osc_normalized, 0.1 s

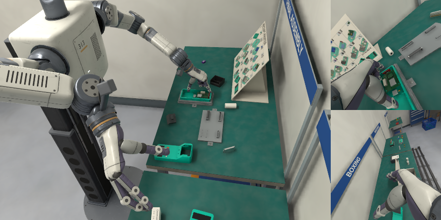R 491 -462 503, 83 4 -56, -11 -97 -23, 96, tips 15 -12 123, 21 106 124, 4 106 125, -13 107 122, -28 104 102. L 469 366 66, 0 0 -100, -100 -3 0, 71, tips 15 12 123, 15 -105 124, 7 -44 75, -10 -40 66, -21 -39 59. Camera 618 -739 961, -23 70 -68, 97 22 -9

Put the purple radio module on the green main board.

[0.000, 0.000, 0.000, 0.000, 0.000, 0.000, -1.00, 0.000, 0.000, 0.000, 0.000, 0.000, 0.000, 0.000, 0.000, 0.000, 0.000, 0.000, 0.000, 0.000, 0.000, 0.000, 0.001, 0.036, 0.000, -0.003, -0.009, 0.021, 0.00, 0.000, -0.053, 0.003, 0.000, 0.036, 0.004, 0.000, 0.000, 0.000, 0.000, 0.000, 0.000, 0.000, 0.000, 0.000]
